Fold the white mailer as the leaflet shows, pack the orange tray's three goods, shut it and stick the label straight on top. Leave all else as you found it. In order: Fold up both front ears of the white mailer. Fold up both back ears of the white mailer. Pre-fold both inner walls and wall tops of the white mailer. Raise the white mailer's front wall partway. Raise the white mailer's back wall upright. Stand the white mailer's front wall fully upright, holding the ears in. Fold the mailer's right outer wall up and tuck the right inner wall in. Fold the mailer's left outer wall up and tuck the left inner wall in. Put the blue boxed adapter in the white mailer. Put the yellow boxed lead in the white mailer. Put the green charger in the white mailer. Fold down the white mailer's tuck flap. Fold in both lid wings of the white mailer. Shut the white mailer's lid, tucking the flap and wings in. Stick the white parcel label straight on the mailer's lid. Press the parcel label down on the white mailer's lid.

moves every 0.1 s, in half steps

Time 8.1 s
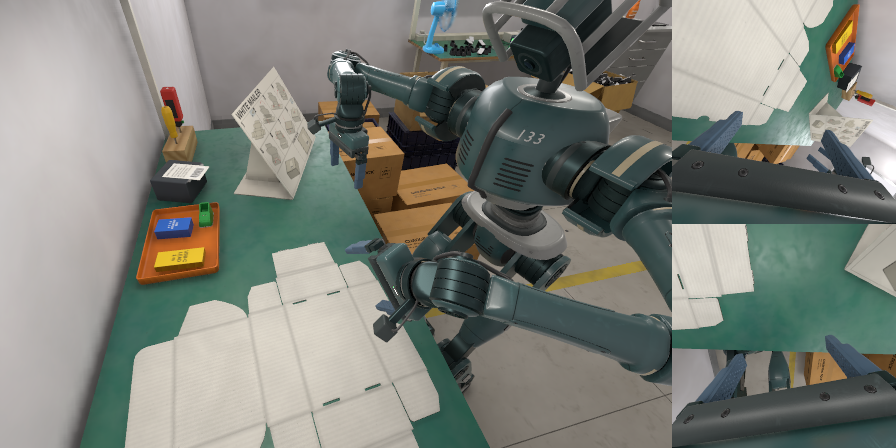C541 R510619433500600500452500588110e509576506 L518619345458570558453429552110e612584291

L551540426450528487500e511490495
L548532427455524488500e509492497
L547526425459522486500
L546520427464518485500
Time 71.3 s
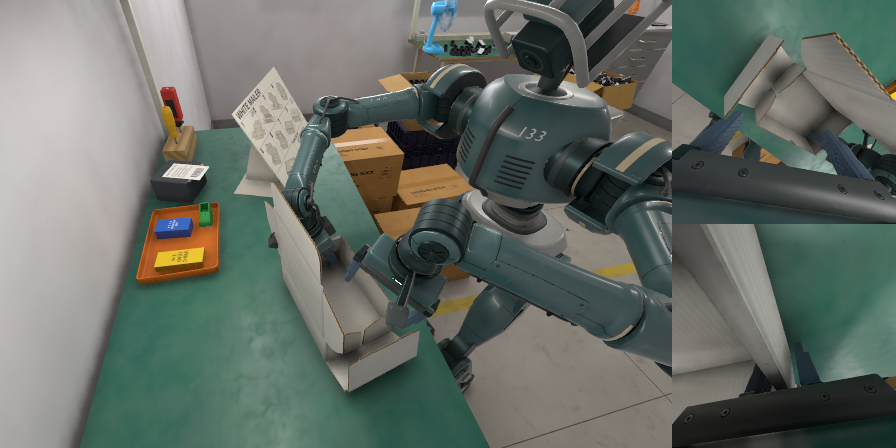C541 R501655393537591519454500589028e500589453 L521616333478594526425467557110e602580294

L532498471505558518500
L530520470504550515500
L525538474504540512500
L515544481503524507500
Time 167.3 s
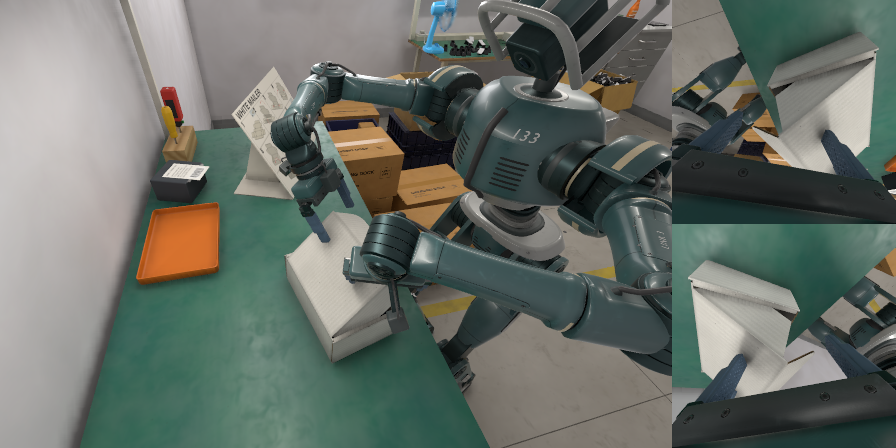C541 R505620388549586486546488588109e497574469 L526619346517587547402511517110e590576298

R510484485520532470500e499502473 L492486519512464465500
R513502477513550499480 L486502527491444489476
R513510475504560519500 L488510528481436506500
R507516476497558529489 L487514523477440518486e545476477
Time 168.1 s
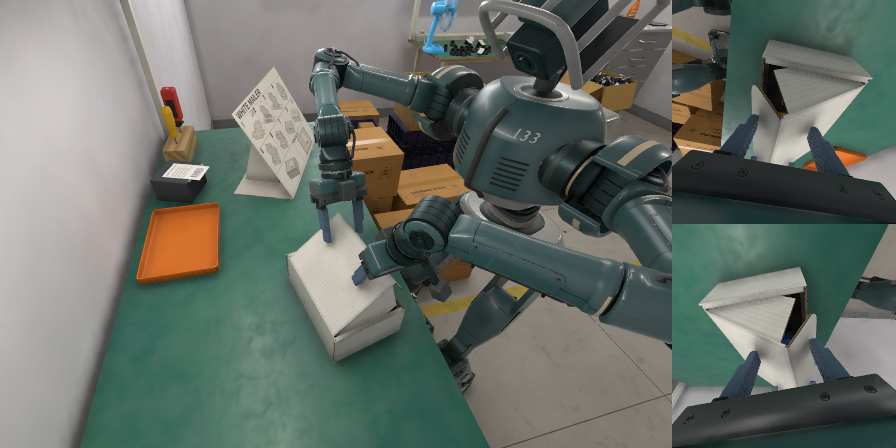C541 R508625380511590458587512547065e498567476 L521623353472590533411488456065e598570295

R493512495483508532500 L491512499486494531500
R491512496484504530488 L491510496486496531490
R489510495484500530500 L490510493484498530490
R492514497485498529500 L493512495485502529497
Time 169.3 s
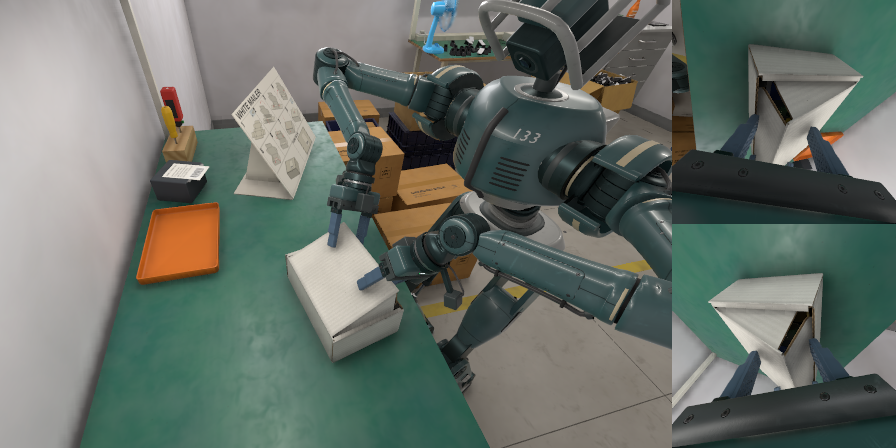C541 R509633381487583446581540542068e499568481 L522631354449583521419460458068e605573292

R509498504524500455500 L508498506522500457500e480486508
R508500503522500457500 L507500505521500459500
R506502502520500460500 L504502505520500460500
R507506500519500462500 L504504505519500462500
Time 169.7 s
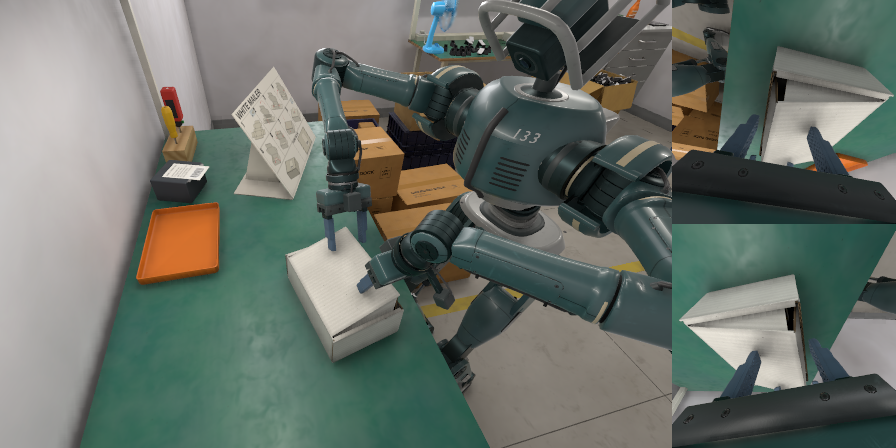C541 R510633381514591460589506546067e498568477 L524631355476591535411494454067e600572294

R504508501516500467500 L502506504517500468500
R504510501514500473500 L502508501515500474500
R504512501513500477500 L502510501512500479500
R503514499511500481500 L502512501508500481500
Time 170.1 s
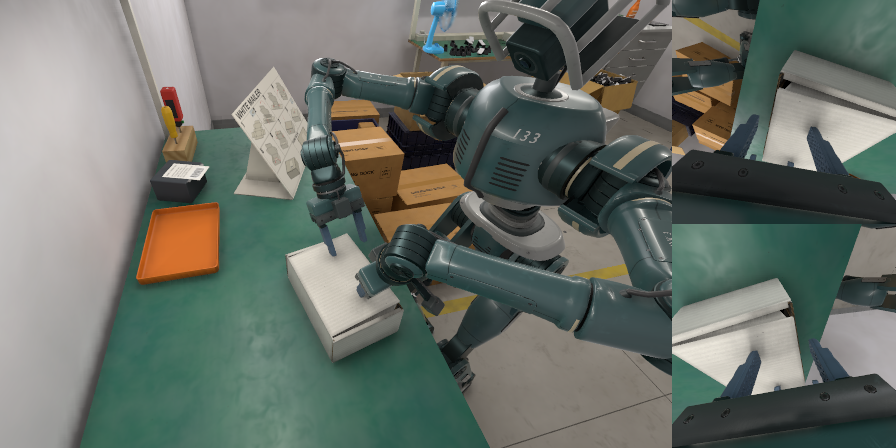C541 R511634382532590469588484545067e497572472 L524633355493589545412516455068e594575296

R503514499507500486500 L500512500507500486500
R500514500505500489500 L500514500505500489500
R500514500503500492500 L500514500503500492500
R500512500503500495500 L500510500502500494500
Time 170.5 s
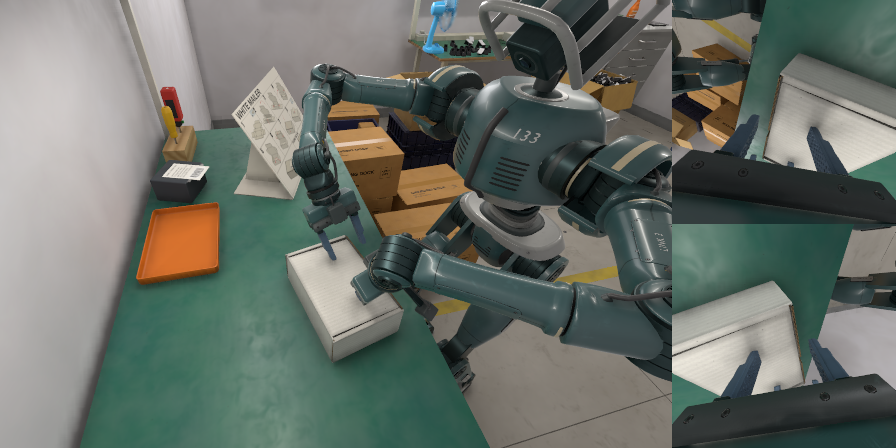C541 R511636382539588472586476545067e497575470 L524635355500588548414524455067e591577297

L500510500
hold
hold
R501488503501500498467 L503470495
R497462508 L505434489500504500500e508466498
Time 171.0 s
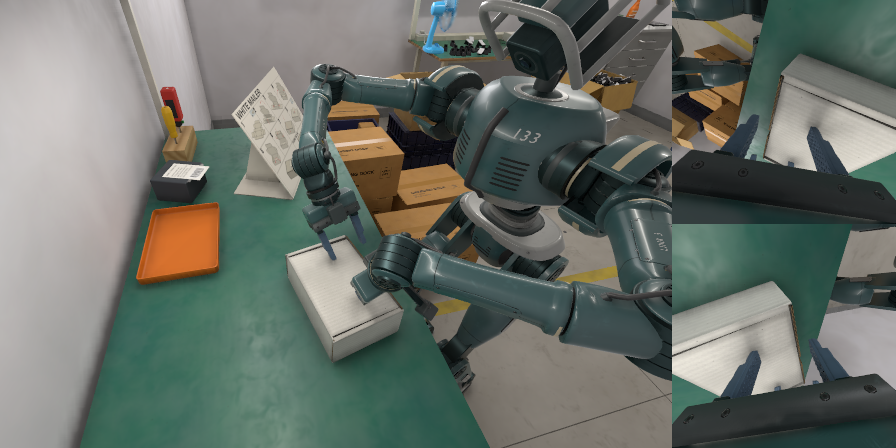C541 R511636382539588473586475545067e497575470 L524633355501588548414525456067e591577297

R484432513 L508424481497516505500e507462500
R466420520502502501500 L514438473494532508500e503470502
R437440527506506509500 L514458469490546510500
R416468534512512518500e508466510 L513472470488552514500
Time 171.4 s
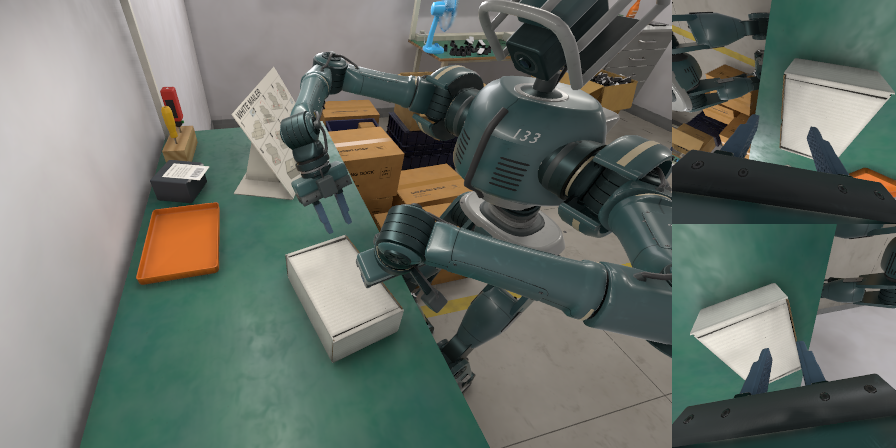C541 R503621386536589474588477542034e498568473 L527619349506590543405518475067e593570297

R404488536518518527500e508464503 L512482472488556514500
R403498535523522533500e508466496 L512488472488556514500
R400504535527526538500 L514492473487556515500
R400504535528528541500 L514494473487556515500
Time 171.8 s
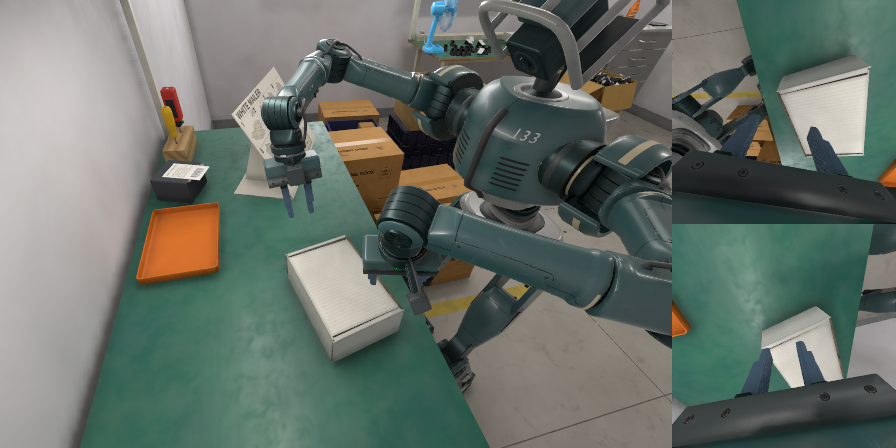C541 R481620394510598486597493524034e500561472 L530616343511595529402506517067e593568298

R406502534528530544500 L512494472488554514500
R407502533530530545500 L512496472488554514500
R406504534530530545500 L514496473488556514500
R406502534529530547500 L513494470488556514500
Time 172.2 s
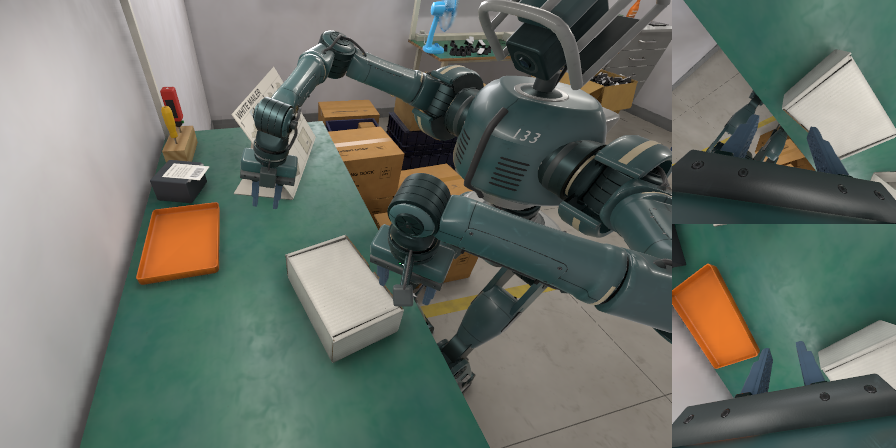C541 R460620402477597509597523503034e501556465 L533615337510598515417500556067e595567297

R404502533529530547500 L514494469487554515500e527492489
R402502532530528545500 L517494465487554515500e532490488
R404504533528526541500e499532438 L522494454489548512500
R403506535524524539500e495550443 L526492445492540509492
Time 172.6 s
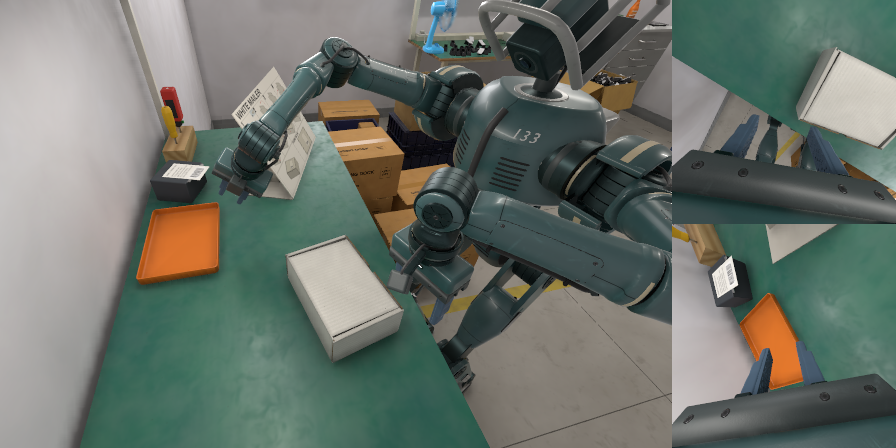C541 R439621410453580537584554492034e501559452 L537613328503600502445499584067e602566294

R406510542522522535500e494564452 L528490439495524507500
R413514552518518527500e494566467 L529490437
R427522566511510515500 L524492451
R441528578504502508500 L517494465
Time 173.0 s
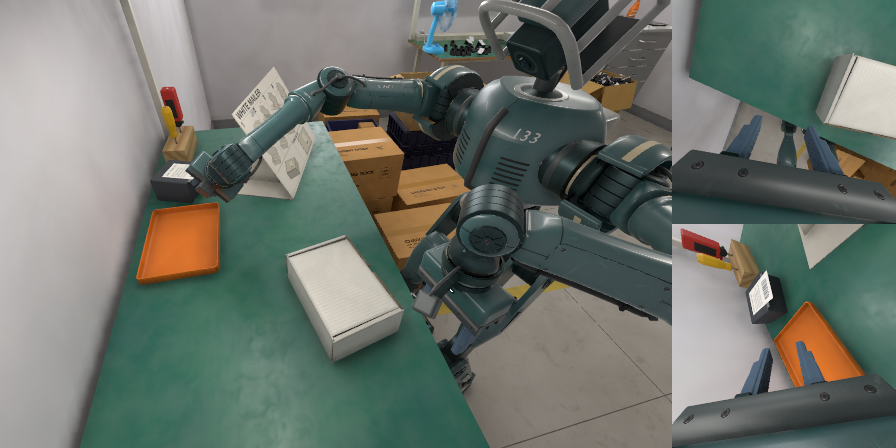C541 R420623422445564554571570489034e500571446 L543611316500600500455500589059e613567291

R457536590 L508496481
R472538593e484518576
R480540596
R486540595
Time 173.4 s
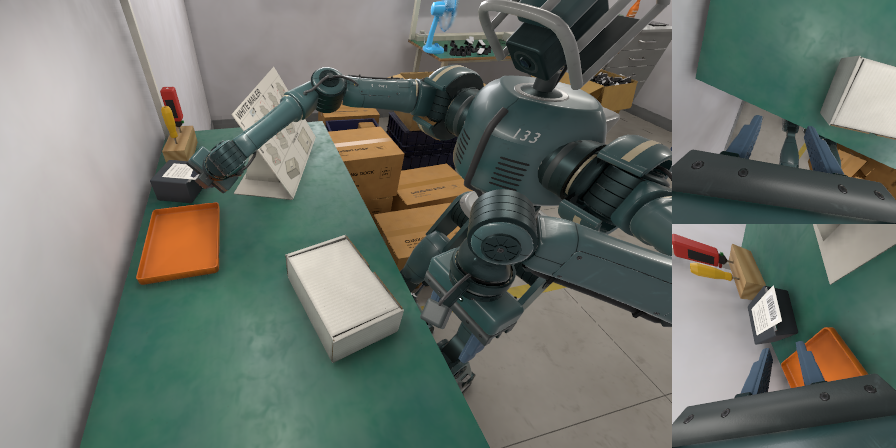C541 R413631443444563554570571490034e497575461 L544610313500600500455500589059e614568290

R491534586
R492528575
R496522555
R500514539e501516534
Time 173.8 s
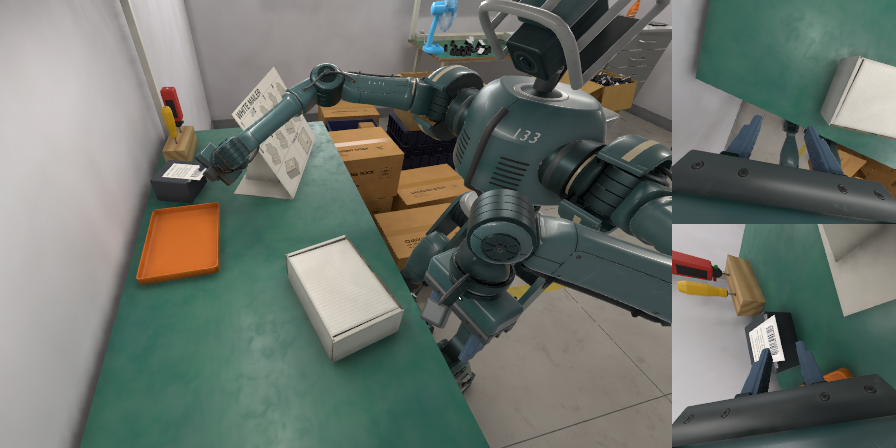C541 R411638459444563554570571490034e497576473 L544610313500600500454500589059e614568290

R501506520
R500502507
hold
hold
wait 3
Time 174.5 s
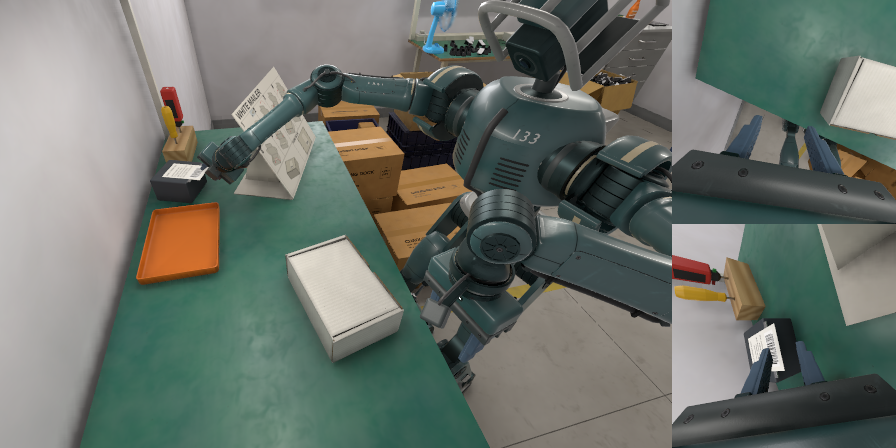C541 R411639462444563554570571490034e497578476 L544610313500600500454500589059e614568290

R492502502
R481504506500498500500
R472506509500496500500
R466506510500496500500
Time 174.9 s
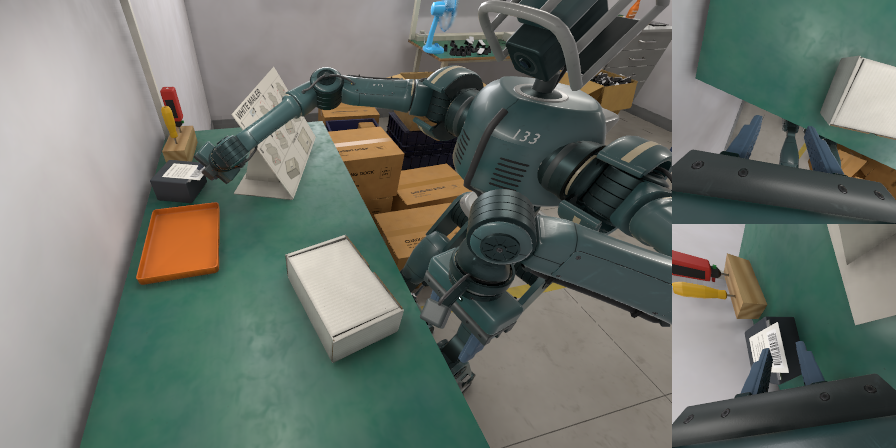C541 R407639463443563553570571491034e497580474 L544610313500600500454500589059e614568290

R470504508500496500500
R477502506500496500483
R484496506
R492490502500500500467
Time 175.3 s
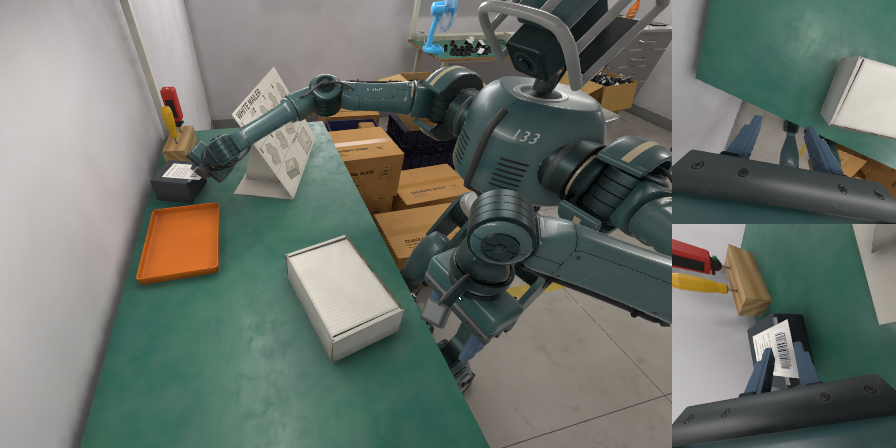C541 R402640465442563552570571492024e497582470 L544610313500600500454500589059e614568290

R496488499
R496490499 L500500500
R496496499
hold
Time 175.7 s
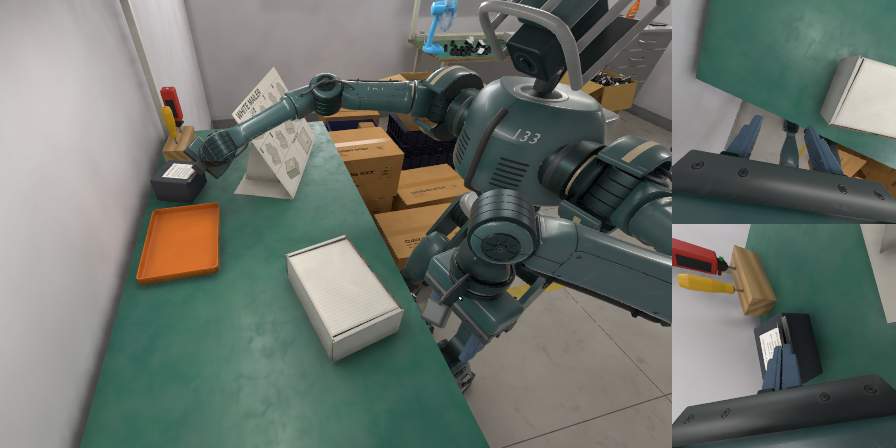C541 R401637465442562552570571492000e496581470 L544610313500600500455500589059e614568290

hold
R503502499
R501490498
R498472499
R494448501
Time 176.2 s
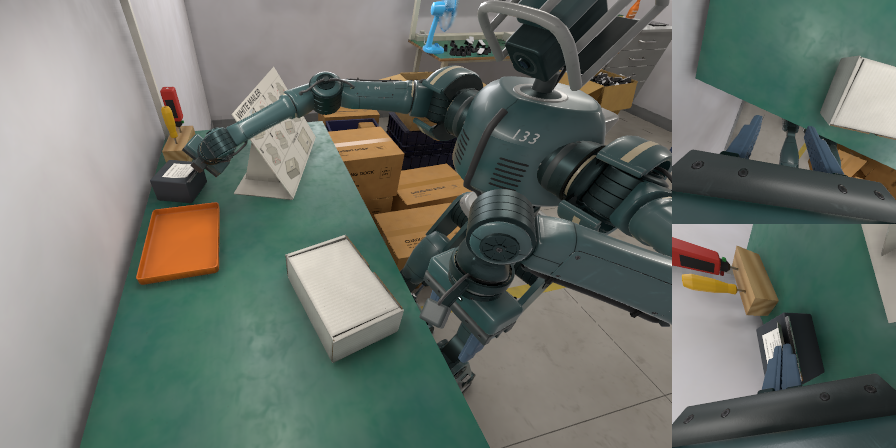C541 R401634465442563552570571492000e497580470 L544610313500600500454500589059e614568290

R493438500
R494458501
hold
hold
